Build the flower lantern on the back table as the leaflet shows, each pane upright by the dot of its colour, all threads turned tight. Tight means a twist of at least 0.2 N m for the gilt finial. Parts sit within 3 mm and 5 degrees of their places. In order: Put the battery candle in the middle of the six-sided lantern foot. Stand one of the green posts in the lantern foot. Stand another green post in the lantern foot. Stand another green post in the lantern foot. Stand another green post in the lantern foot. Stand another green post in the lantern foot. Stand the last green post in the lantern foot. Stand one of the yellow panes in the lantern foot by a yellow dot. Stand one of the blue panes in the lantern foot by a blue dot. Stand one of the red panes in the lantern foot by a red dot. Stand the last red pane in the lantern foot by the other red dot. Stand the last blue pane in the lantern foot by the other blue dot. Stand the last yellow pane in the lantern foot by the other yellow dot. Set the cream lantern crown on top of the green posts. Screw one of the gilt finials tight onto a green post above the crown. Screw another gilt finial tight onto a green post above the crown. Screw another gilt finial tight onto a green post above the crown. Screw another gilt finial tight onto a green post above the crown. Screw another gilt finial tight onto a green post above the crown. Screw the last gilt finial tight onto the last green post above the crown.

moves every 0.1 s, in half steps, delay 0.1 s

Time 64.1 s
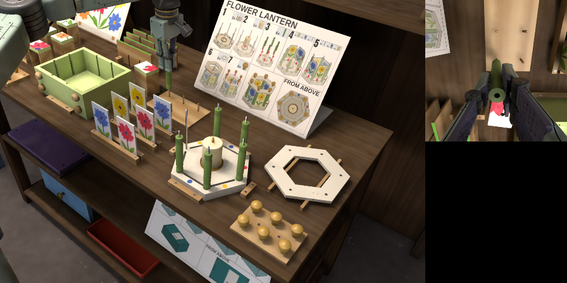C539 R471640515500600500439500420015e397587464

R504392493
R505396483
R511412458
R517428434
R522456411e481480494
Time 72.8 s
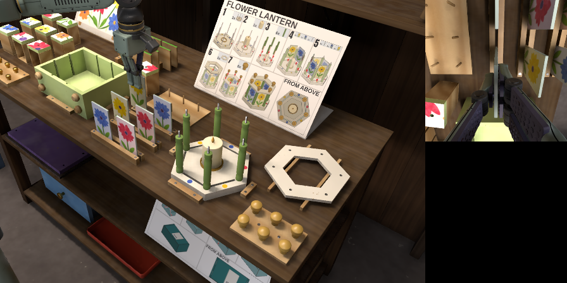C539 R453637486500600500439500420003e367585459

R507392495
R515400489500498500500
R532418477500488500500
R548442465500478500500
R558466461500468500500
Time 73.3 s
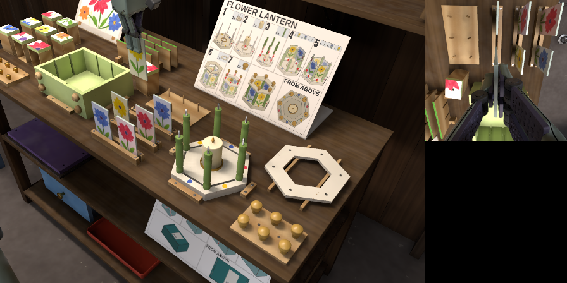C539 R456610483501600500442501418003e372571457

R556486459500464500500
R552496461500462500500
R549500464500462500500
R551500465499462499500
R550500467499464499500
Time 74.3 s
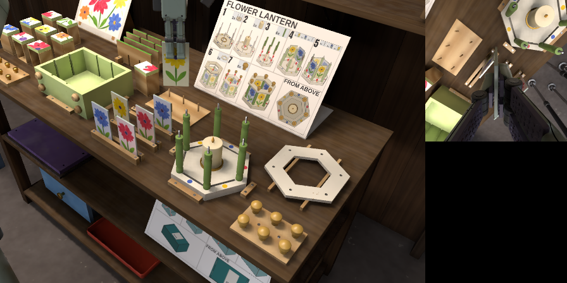C539 R482605465500600500503500400003e395561456

R555502461500462500500
R554510460501468499500e551500495
R549520464500474497500e547526505
R532532477499484499500e529532510
R514534491e510524509
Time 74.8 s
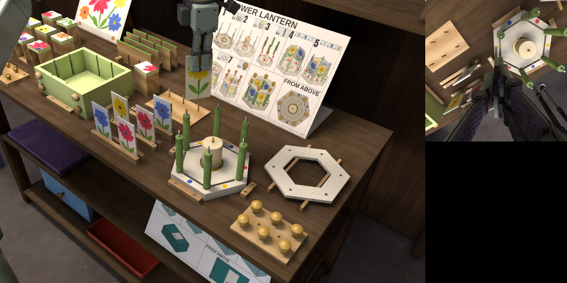C539 R498608453500600501536501407003e409563456

R501522499
R500508500
hold
hold
R500510500
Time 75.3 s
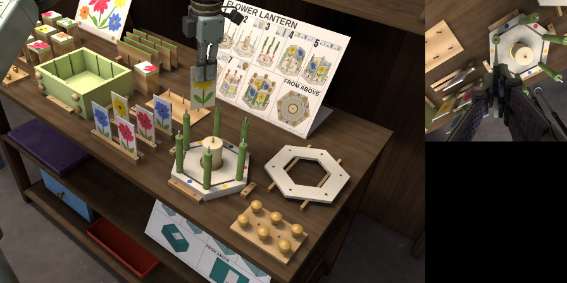C539 R499613452500600500539500408003e410566457

R500524500
R499540501
R499550501
R500564500
R500576500
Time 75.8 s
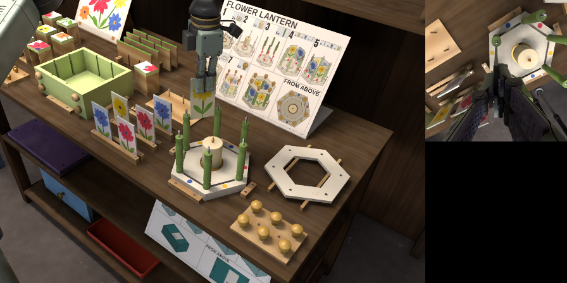C539 R499622452500600500539500408003e410569459

R500580500
R500574500
R500558500
R499544499
R500530500
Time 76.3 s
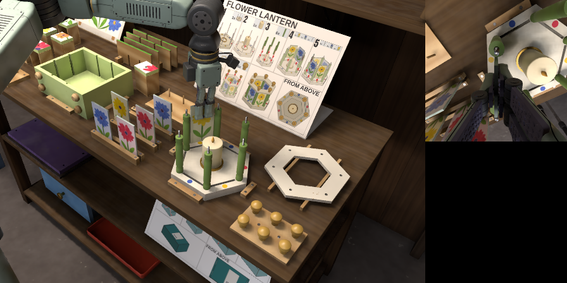C539 R499641452500600500539500408003e409578461

R500520500
R500510500
hold
R500500500
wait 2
R500506500
R500512500500500500510
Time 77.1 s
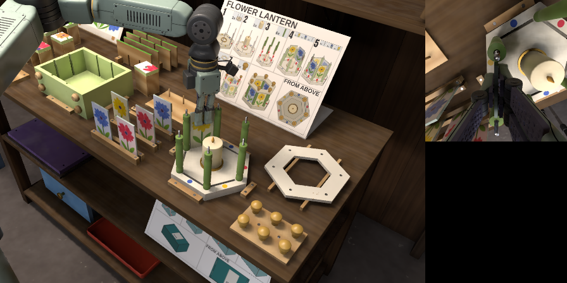C539 R499645452500600500539500408003e409580462

R500510500500500500503
hold
hold
hold
R500492500
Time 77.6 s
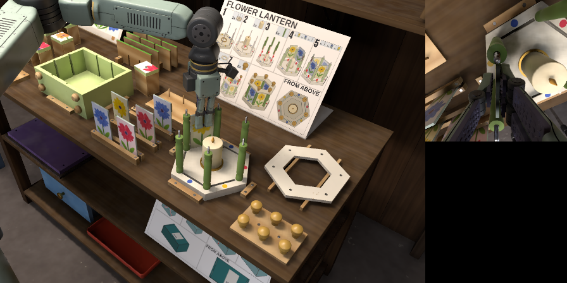C539 R499646452500600500539500408008e409581462

R500482500
R500474500
R500474500
R500476500
R500476500
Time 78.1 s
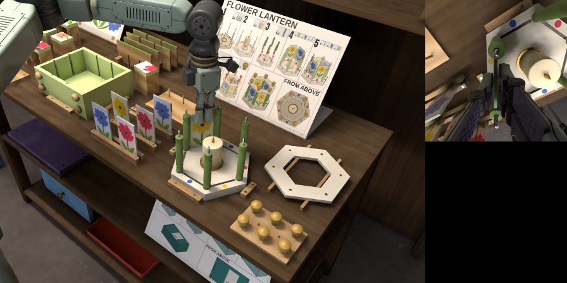C539 R499642452500600500539500408008e409579462

R500474500
R500472500
R499460501
R493448505500502500500
R481450512500512500500
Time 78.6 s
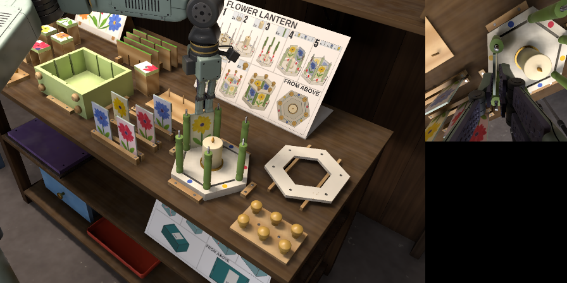C539 R499634452500600500539500408008e409575461

R470464521500524500520
R466482525500534500500
R467494524500538500500
R470500521501538501500
R471502520501538501500
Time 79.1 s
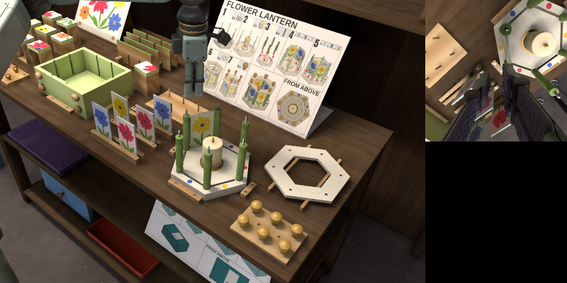C539 R493626457501600500520500402017e402573461

R472502518499538501500
R472502518499536501500
R472502518500538500500
R471502520500538500500
R471500520500536500500
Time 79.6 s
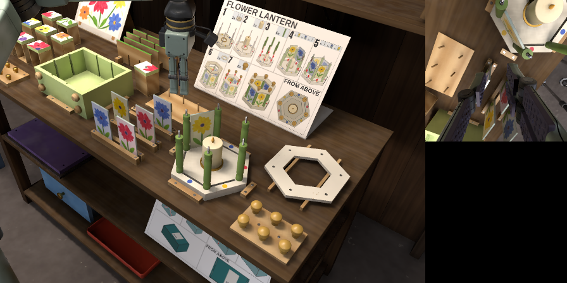C539 R484626462500600500481500402028e394576462

R471502520500536500500
R471504520500538500500
R470508521500536500500
R468520523501532501500
R470534521501524501500
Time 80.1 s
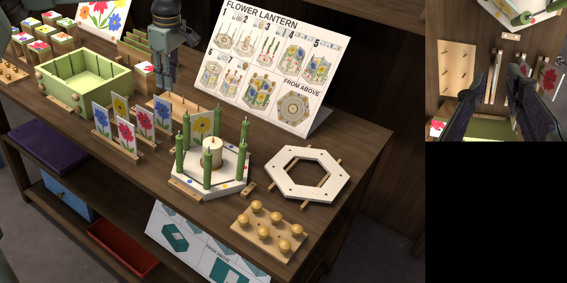C539 R477627468501600500449500414028e387579462

R479540514500514500500
R490538507
R497522503
R499508501
hold
